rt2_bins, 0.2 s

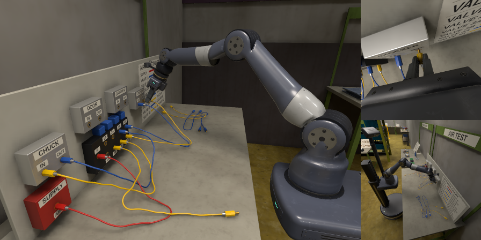R 713 -287 177, 49 0 -87, 1 -100 0, 13. Base. Camera 343 639 458, 21 -91 -37, -97 -22 0

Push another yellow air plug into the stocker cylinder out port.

0 130 128 128 128 128 128 255 128 128 128
